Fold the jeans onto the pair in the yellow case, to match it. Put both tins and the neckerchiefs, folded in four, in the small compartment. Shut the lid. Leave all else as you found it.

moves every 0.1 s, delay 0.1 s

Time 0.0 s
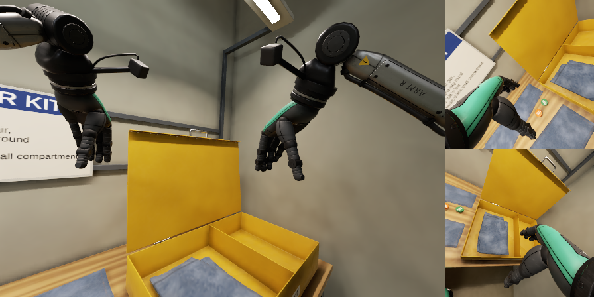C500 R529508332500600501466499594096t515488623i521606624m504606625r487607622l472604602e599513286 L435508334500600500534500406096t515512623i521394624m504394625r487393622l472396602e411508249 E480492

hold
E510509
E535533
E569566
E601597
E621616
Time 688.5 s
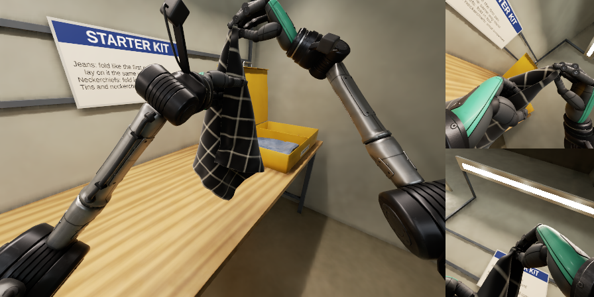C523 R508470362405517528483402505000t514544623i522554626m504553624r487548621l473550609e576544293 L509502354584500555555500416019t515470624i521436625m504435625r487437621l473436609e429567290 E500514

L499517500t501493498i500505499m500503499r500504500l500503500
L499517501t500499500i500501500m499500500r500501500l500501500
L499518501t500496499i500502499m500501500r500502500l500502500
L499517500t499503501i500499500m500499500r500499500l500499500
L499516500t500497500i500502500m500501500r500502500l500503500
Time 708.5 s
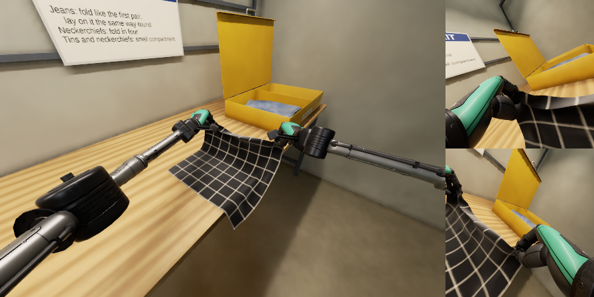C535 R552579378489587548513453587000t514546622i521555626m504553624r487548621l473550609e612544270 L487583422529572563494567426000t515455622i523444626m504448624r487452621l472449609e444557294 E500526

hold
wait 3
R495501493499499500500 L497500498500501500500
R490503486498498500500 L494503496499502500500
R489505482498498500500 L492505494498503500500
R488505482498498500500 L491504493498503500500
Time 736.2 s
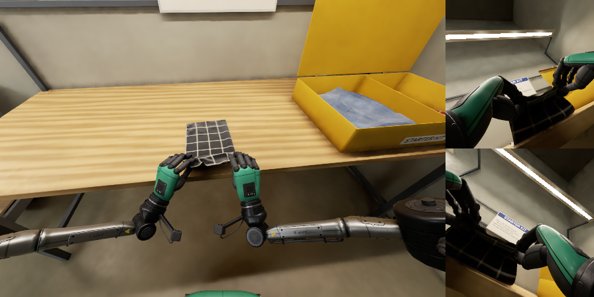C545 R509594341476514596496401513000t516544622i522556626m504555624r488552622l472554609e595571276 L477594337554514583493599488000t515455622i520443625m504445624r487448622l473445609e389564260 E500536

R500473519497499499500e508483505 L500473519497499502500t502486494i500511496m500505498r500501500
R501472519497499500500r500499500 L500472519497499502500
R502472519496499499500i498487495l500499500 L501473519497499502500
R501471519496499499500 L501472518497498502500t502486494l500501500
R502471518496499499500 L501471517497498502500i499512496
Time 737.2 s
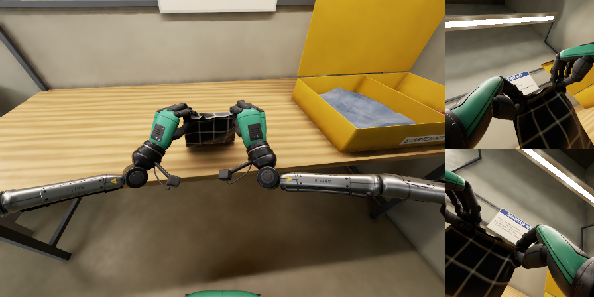C545 R511562359473527592492404526000t516544622i521556626m504554624r488550622l472552609e603551279 L478564355547527584487596476000t516455622i522443626m504446624r487449622l473447609e385551263 E500536

R506461512497498499500 L504462508498496502500
R506460511497498499500 L505461508497496502500
R506460511497498499500e508477497 L505460507497497501500
R506460509497497499500e507476497 L504460506497497501500
R506460508497498499500e506477497 L504460505497496502500
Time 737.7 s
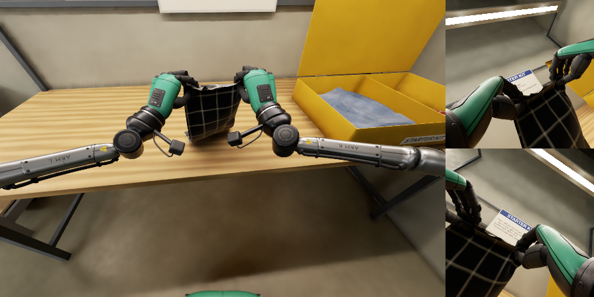C545 R513542365469533589489406531000t516544622i521556626m504554624r488550622l472552609e607540277 L481544359542533585486594470000t516455622i522443626m504446624r487450622l473447609e386544266 E500536

R505462506497498499500e505479497 L504462503497496502500
R505462504497498499500e506479495 L503462502498496501500
R506465501497497499500e505481494 L504465499498496501500
R506465500498496499500e507483492 L505465497498495501500
R508466499498496499500e507483491 L507467495498494501500
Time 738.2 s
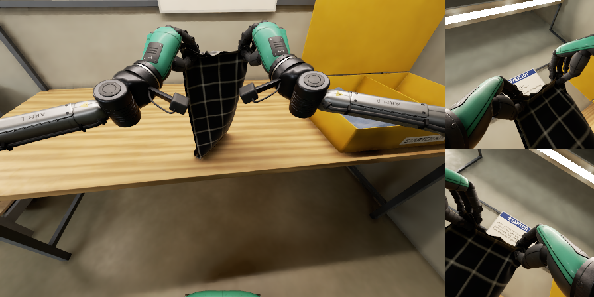C545 R515522367465538586486408535000t516544622i521556626m504554624r488550622l472552609e610530275 L483524360535538585486592465000t516455622i522443626m504446624r487450622l473447609e388534270 E500536

R510467498498496499500e508483489 L509467494498495501500
R511468497499495499500e508484488 L510468492498495500500
R513468496499495499500e508483487 L512468490498495500500e512478510
R514469495498496499500 L514469488498495501500e515477511
R515469494498496499500 L515468487499495501500e517476511
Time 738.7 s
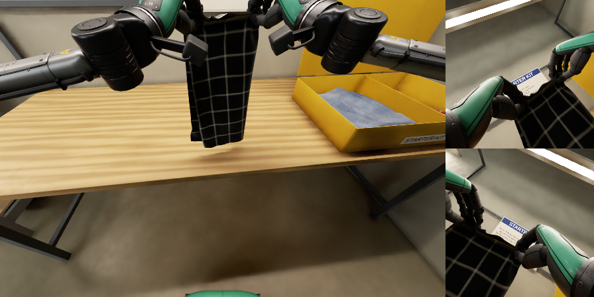C545 R520505364458541581481409536000t516544622i521556626m504554624r488550622l472552609e614520268 L489507356527542587488591460000t516455622i522443626m504446624r487450622l473447609e394522276 E500536

R516471493498496499500 L516470485499495501500
R517471492498495499500 L517470483498495501500
R517471490498495499500 L518471482498495501500
R518472489498496499500 L519471480498495500500
R518473487498496499500 L519472478498495500500e523474506
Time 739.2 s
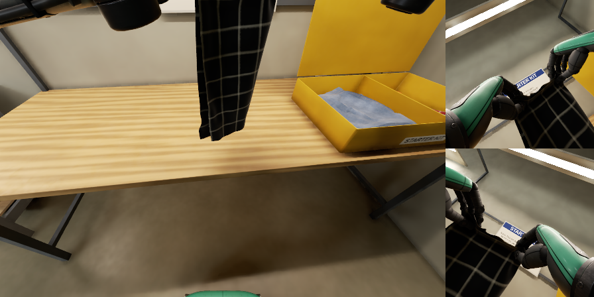C545 R528490359452545575476411538000t516544622i521556626m504554624r488550622l472552609e617511258 L497492348519545587491589456000t516455622i522443626m504446624r487450622l473447609e404511282 E500536

R518475486498496499500 L518474477498495501500e524474504
R513483490499497499500 L512483484e517483502
R506493497 Le506493500
R501500502
L498501502
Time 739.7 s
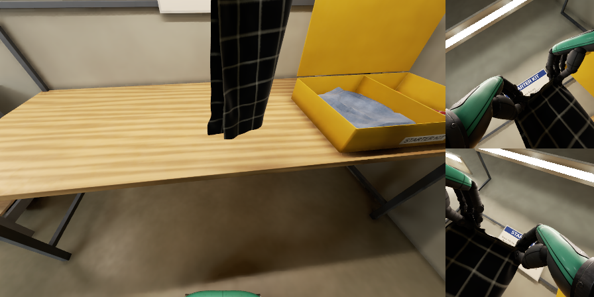C544 R533481354448546572473411538000t516544622i521556626m504554624r488550622l472552609e618503250 L504483340514547587493588453000t516455622i522443626m504446624r487450622l473447609e411503283 E500536

hold
hold
E496496
E482479
E465459
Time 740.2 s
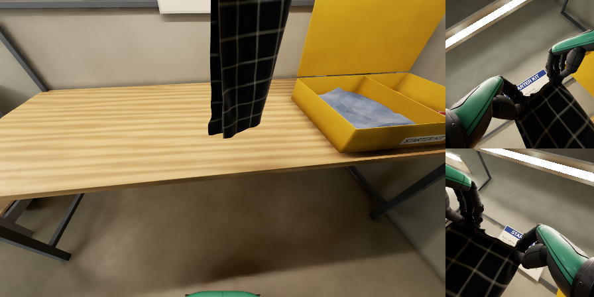C544 R532481354448547571473411538000t516544622i521556626m504554624r488550622l472552609e617503251 L503484340513547587493588453000t516455622i522443626m504446624r487450622l473447609e411503282 E500535

E458450
E467461
hold
hold
hold
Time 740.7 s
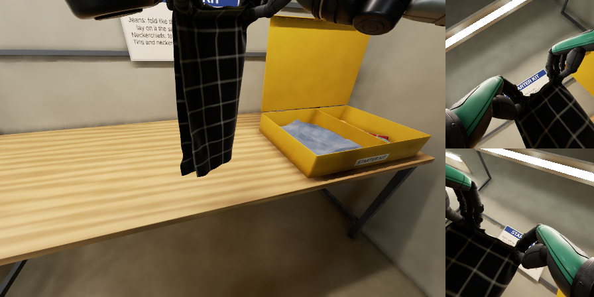C533 R512485356437547562467412533000t516544622i521556626m504554624r488550622l472552609e612507267 L485488338499547588501588453000t516455622i522443626m504446624r487450622l473447609e404508265 E490524

hold
hold
hold
hold
hold
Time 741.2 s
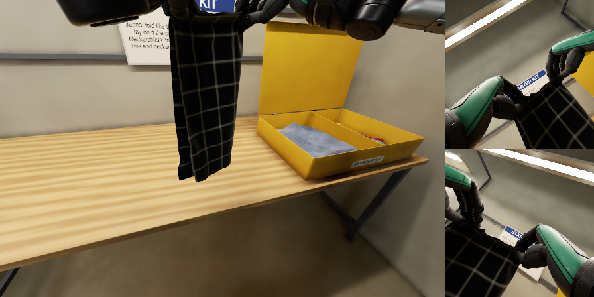C533 R511485356437547562467412533000t516544622i521556626m504554624r488550622l472552609e612507268 L484488337498547588501588453000t516455622i522443626m504446624r487450622l473447609e403508265 E490524

hold
hold
hold
hold
hold
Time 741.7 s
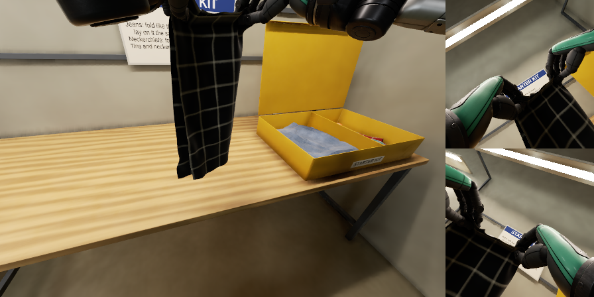C533 R511485356437547562467412533000t516544622i521556626m504554624r488550622l472552609e612507268 L484488337498547588501588453000t516455622i522443626m504446624r487450622l473447609e403508265 E490524

hold
hold
hold
hold
hold
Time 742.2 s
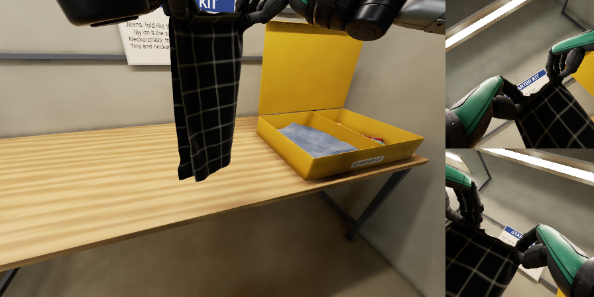C533 R511485356437547562467412533000t516544622i521556626m504554624r488550622l472552609e612507268 L484488337498547588501588453000t516455622i522443626m504446624r487450622l473447609e403508265 E490524

hold
hold
hold
hold
hold
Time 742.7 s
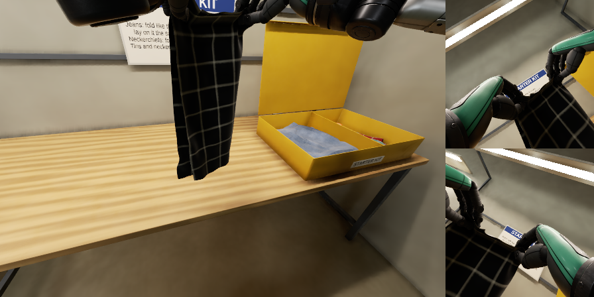C533 R511485356437547562467412533000t516544622i521556626m504554624r488550622l472552609e612507268 L484488337498547588501588453000t516455622i522443626m504446624r487450622l473447609e403508265 E490524

hold
hold
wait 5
B501498500
B503494499
B506489497
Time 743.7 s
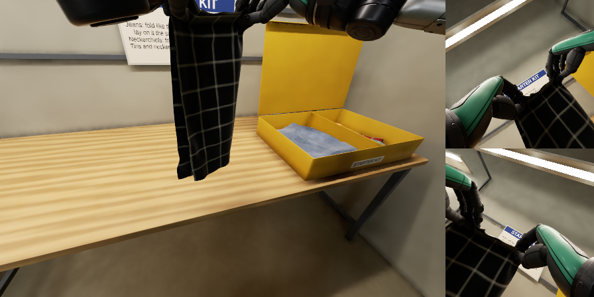C532 R511485356437547562466412532000t516544622i521556626m504554624r488550622l472552609e613507268 L484488337498547588501588453000t516455622i522443626m504446624r487450622l473447609e404508265 E490524

B509484496
B512479494
B514474493
B517469492
B519464491
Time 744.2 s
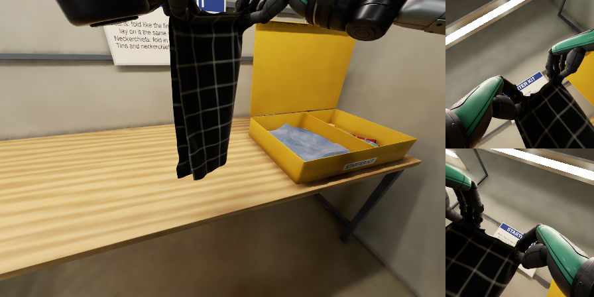C533 R511485356437547562466412532000t516544622i521556626m504554624r488550622l472552609e613507268 L484488337498547588501588453000t516455622i522443626m504446624r487450622l473447609e404508265 E490524

B522460489
B524455488
B526451487
B527448486
B529446485
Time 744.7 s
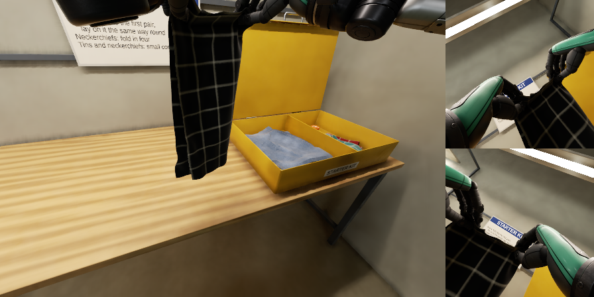C533 R511485356437547562467412533000t516544622i521556626m504554624r488550622l472552609e612507268 L484488337498547588501588453000t516455622i522443626m504446624r487450622l473447609e404508264 E490524

B531443485
B532440484
B533437483
B534436483
B535435483
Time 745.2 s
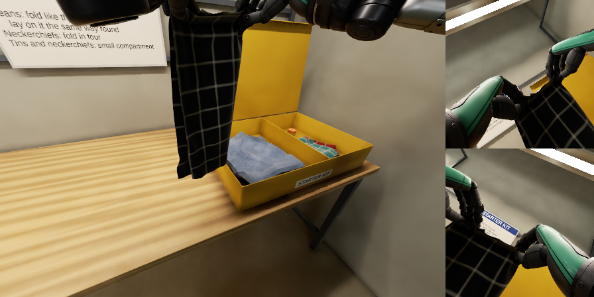C533 R511485356437547562467412533000t516544622i521556626m504554624r488550622l472552609e612507268 L484488337498547588501588453000t516455622i522443626m504446624r487450622l473447609e404508264 E490524

B535434482
B535434482
B535435483
B534435483
B534436483
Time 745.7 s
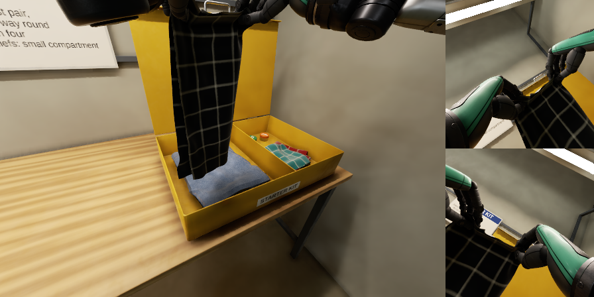C533 R511486356437547562467412533000t516544622i521556626m504554624r488550622l472552609e612507268 L484488337498547588501588453000t516455622i522443626m504446624r487450622l473447609e404508264 E490524

B533437483
B532439483
B531442484
B530445485
B528447486
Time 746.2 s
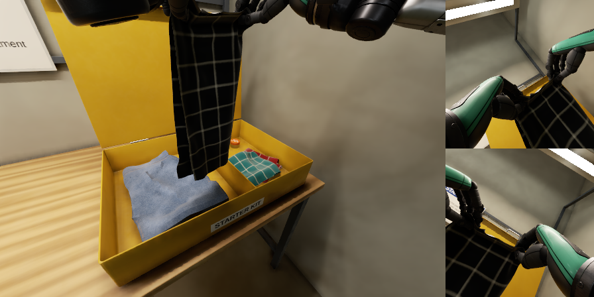C533 R511486356437547562467412533000t516544622i521556626m504554624r488550622l472552609e612507268 L484488337498547588501588453000t516455622i522443626m504446624r487450622l473447609e403508264 E490524

B527451487
B525455488
B522458489
B520462490
B518468491
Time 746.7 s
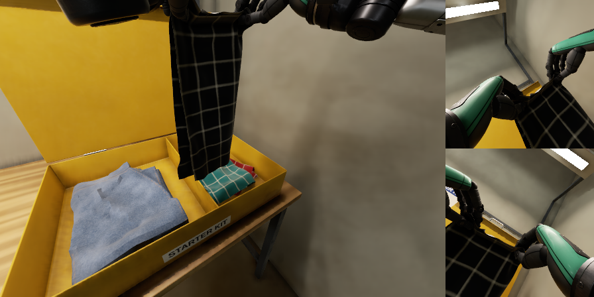C533 R511486356437547562467412533000t516544622i521556626m504554624r488550622l472552609e612507268 L484488337498547588501588453000t516455622i522443626m504446624r487450622l473447609e403508264 E490524

B515473493
B512477494
B509482495
B507488497
B504493498
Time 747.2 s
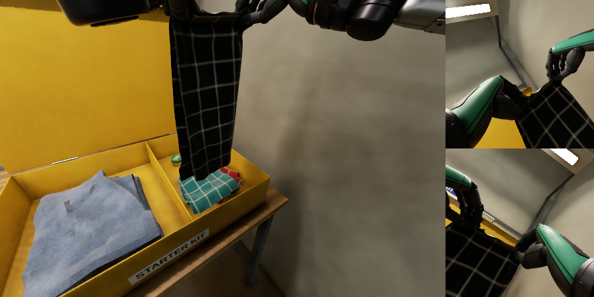C533 R511486356437547562467411533000t516544622i521556626m504554624r488550622l472552609e612507268 L484488337498547588501588453000t516455622i522443626m504446624r487450622l473447609e403508264 E490524

hold
hold
hold
hold
hold
